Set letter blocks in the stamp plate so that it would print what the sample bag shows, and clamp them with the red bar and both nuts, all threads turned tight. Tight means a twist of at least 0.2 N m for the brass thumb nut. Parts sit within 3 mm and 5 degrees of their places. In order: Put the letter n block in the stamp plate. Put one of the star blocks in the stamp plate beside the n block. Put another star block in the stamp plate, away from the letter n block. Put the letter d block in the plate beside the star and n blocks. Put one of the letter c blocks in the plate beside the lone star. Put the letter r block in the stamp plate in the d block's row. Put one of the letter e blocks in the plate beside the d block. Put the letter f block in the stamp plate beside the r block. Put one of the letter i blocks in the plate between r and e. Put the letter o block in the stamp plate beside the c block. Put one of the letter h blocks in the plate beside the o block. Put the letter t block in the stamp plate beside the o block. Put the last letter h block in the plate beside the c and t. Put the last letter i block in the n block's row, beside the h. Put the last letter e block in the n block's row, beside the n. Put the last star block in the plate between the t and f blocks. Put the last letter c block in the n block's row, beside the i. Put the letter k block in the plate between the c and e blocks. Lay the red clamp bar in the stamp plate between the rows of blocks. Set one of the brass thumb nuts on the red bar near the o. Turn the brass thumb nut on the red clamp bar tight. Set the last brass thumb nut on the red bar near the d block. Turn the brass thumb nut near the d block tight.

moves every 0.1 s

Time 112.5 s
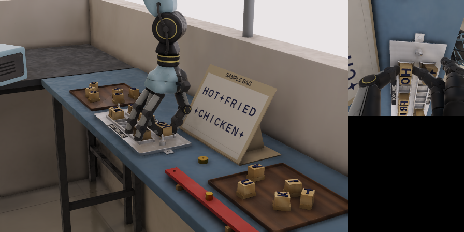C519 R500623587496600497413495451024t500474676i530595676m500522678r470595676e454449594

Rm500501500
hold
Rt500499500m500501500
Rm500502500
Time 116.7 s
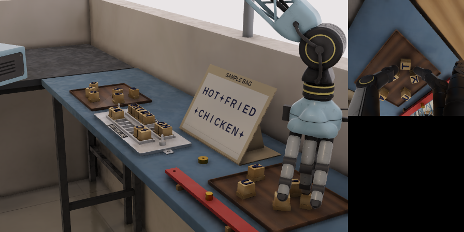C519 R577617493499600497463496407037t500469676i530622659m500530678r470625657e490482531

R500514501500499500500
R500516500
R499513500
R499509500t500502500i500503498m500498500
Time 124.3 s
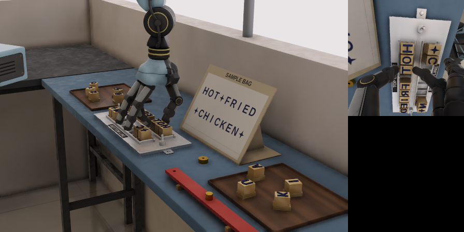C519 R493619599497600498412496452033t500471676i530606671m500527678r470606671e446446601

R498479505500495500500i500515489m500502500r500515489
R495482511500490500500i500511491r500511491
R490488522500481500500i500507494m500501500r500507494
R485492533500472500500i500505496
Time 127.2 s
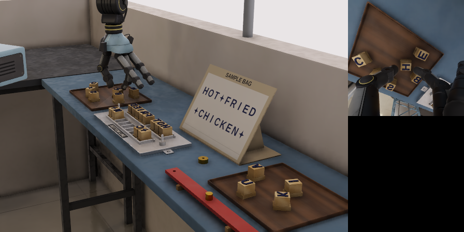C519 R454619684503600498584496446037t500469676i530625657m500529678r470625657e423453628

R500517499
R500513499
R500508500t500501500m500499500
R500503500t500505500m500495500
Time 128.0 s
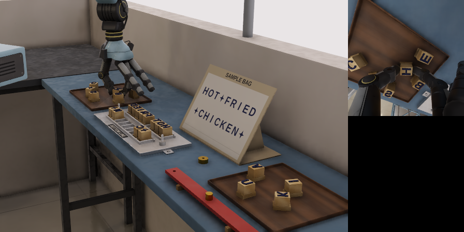C519 R454624684503600498584496446027t500474676i530625657m500524678r470625657e424457631

Rt500506498i500495504m500490496r500497502
Rt500511496i500493506m500483494r500493506
Rt500512496i500493506m500482494r500493506
R500499500t500513496i500492506r500492506
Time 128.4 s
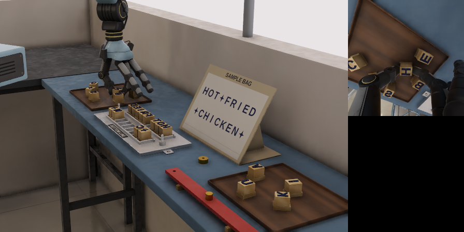C519 R454624684503600498584496446024t500475675i530618662m500522677r470619662e424457631

R500497500t500512496i500492506m500483494r500492506
R500493500i500492506r500492506
R500487500i500492505r500492505
R500478500i500492505r500492505
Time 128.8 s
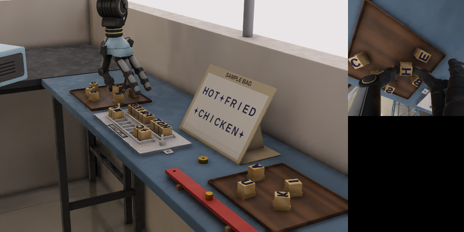C519 R454620684503600498584496446024t500475675i530608669m500523677r470609669e424455629

R500472499i500492505r500492505
R502472494500498500500i500492505r500492505
R503477488500495500500i500493504r500493504
R506483476500490500500
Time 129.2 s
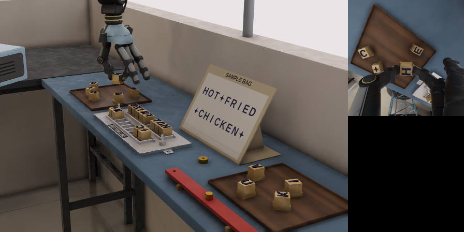C519 R455609681503600499587496451024t500475675i530600674m500523677r470600674e421447622

R509488464500485500500
R514494450499483500500e518483467
R516498440499481500500i500498501r500498500
R517500435500481501500
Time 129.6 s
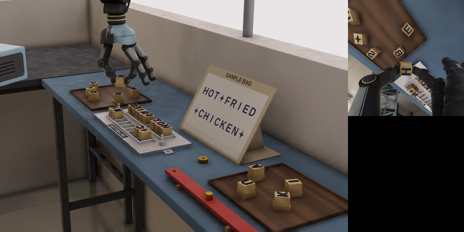C519 R460607662504600499596495472024t500475675i530598675m500523677r470598675e427440609

R516500434500481501500r500498501
R516500437499482501500r500498501
R516500440499482500500
R515500441500482500500
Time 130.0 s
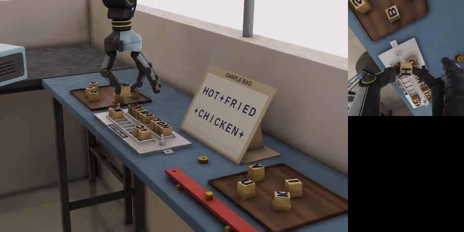C519 R468607631504600500600496504024t500475675i530597676m500523677r470595676e435434592

R515499440500483501500e509491467
R515499441499484501500e505492473
R515500443499483500500e504494475
R514501446499483500500e507496474
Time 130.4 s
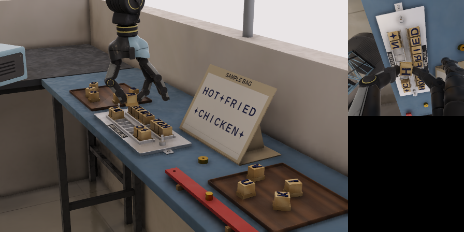C519 R475607606504600501596496529024t500475675i530597676m500523677r470595676e439431578

R512503452499484500500e511498472
R510505463500486500500e513501475
R506509475500490500500
R503511486499494500500
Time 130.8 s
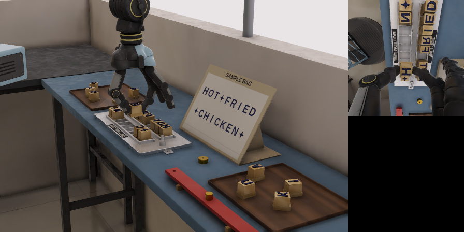C519 R479609593503600502589496545024t500475675i530597676m500523677r470595676e444431568

R502511495
R501508499
hold
hold
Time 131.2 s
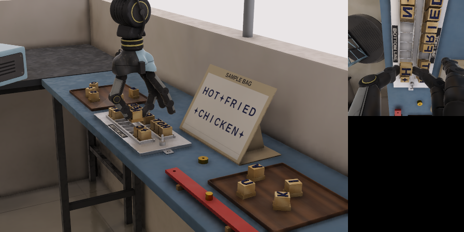C519 R479613591503600501588497547024t500475675i530597676m500523677r470595676e447434569

hold
hold
hold
R500502499501499500500
R501505497
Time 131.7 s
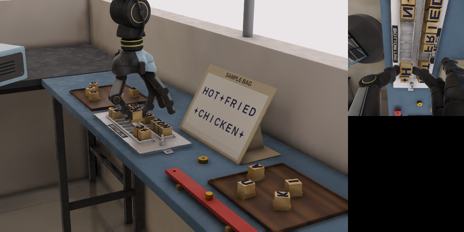C519 R479613591503600502588496548024t500475675i530597676m500523677r470595676e447434569

R501511497500499500500
R500515499
R500514501
R500511500
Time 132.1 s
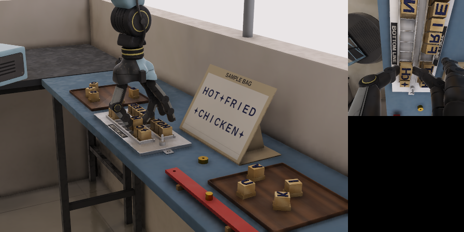C519 R479619591503600502587496548024t500475675i530597676m500523677r470595676e452438572

R500508499
R499507500
R499506500
R499505500
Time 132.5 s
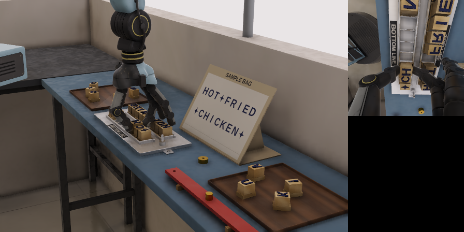C519 R479621590503600502588496548024t500475675i530597676m500523677r470595676e454440574

R499505501
R499505501
R500502500
hold
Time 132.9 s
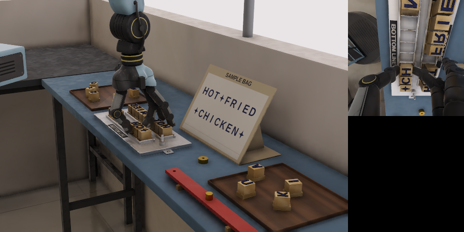C519 R479623590504600502587496548024t500475675i530597676m500523677r470595676e454441575

hold
hold
hold
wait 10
R500500501t500508497m500488496
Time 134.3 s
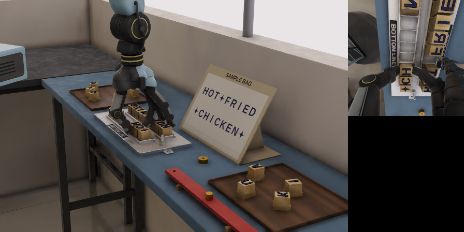C519 R479623590504600502587496548024t500475675i530597676m500523677r470595676e455441575

R500499501t500502499m500496499
Rt500499500m500501500
hold
Rm500501500
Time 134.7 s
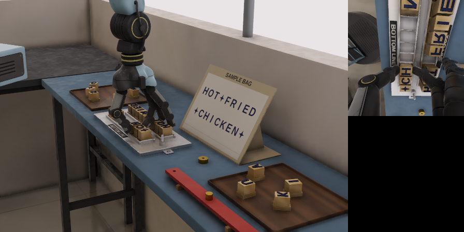C519 R479622590503600502587496548027t500473675i530597676m500524678r470595676e454441575

Rt500499500m500501500
R500500500t500498500m500503500
R500499500t500497500m500504500
R500497500
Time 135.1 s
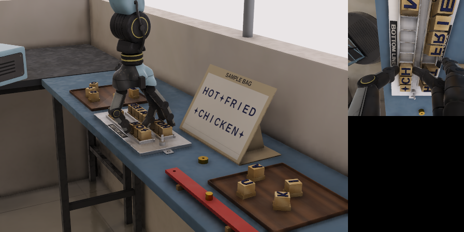C519 R479622590504600502588496548029t500472675i530597676m500525678r470595676e454441575

R500493500t500499500
R500486500
R500479497t500499500i500508496m500501500r500508496
R499480483i500516491m500501500r500517491
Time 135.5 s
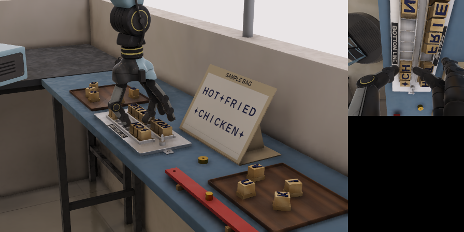C519 R479618590503600502587496548034t500471676i530597676m500528678r470595676e450436571

R500485467500501500500t500498500i500520487m500501500r500517490
R509488453500503500500i500516488r500516489e495490463
R519488444500504500500i500510492m500501500r500514489e497493462
R529490441500504501500i500508493r500512491e500496466
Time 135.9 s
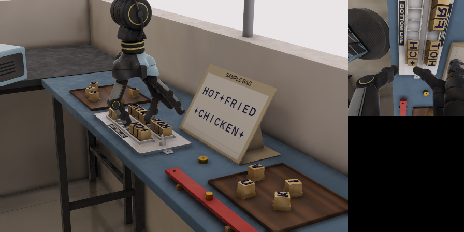C519 R482611575504600501589496546036t500469676i530614666m500529678r470614665e447432556

R536492442500504501500i500508493e505501471
R541494444500504500500i500509492r500504497e509505470
R545495445500505500500
R549497445500505500500
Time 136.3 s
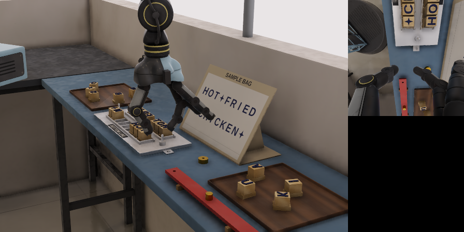C519 R500608547503600502592496540037t500469676i530621660m500529678r470625657e451433542

R552498447499505499500i500504496
R553499451499504499500
R554500453499504500500
R557501455500505500500i500504497
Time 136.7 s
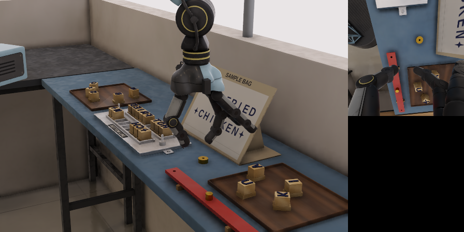C519 R523607526503600502594497534037t500469676i530622660m500529678r470625657e459441530

R560503458500505499500i500503497
R562504462499504499500i500503497
R563506466499504499500i500501499
R561509475500504498500
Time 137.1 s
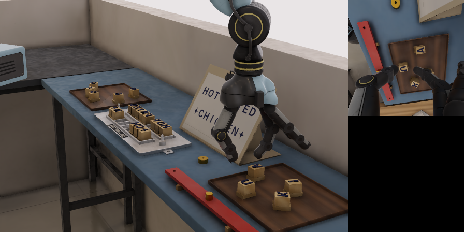C519 R546608511502600501596497528037t500469676i530625657m500529678r470625657e471455522

R556510484500504498500
R547510495499503499500
R536511503499502499500
R520511505
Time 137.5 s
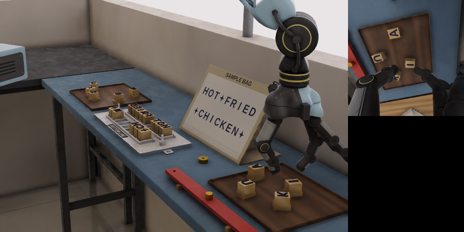C519 R570613505502600501597498523037t500469676i530625657m500529678r470625657e482470521

R507510502
R501507501
hold
hold
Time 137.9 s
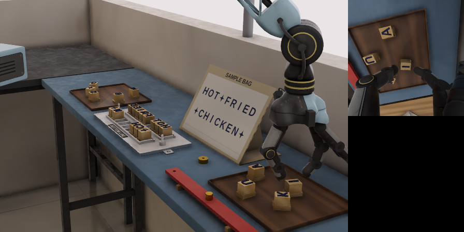C519 R572616506503600501597497522037t500469676i530625657m500529678r470625657e483473521

hold
hold
hold
R500504499
R500509498
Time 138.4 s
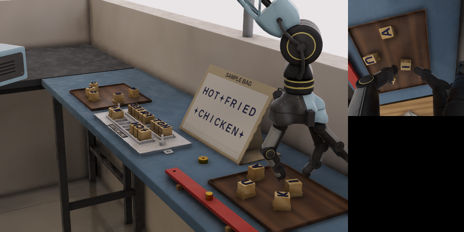C519 R572617506504600501597496523037t500469676i530625657m500529678r470625657e483473521

R500515499
R500517500
R500514500
R500508500t500501500m500499500
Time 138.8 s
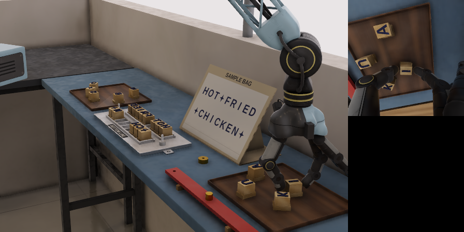C519 R573623505503600501597496523037t500469676i530625657m500529678r470625657e485477521

Rt500505500m500495500
Rt500508500m500492500
Rt500501500m500499500
Rt500505499i500497503m500493498r500498501
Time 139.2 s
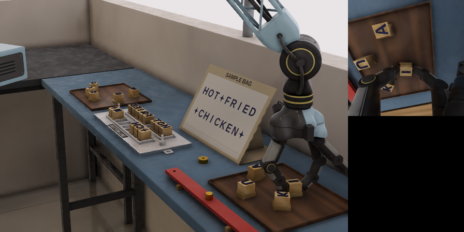C519 R573624505504600501597496523028t500473676i530625657m500525678r470625657e486477521

Rt500509497i500493506m500486495r500495505
Rt500513496i500493506m500481493r500492507
Ri500493506m500483494r500492506
R500497500i500492506r500492506
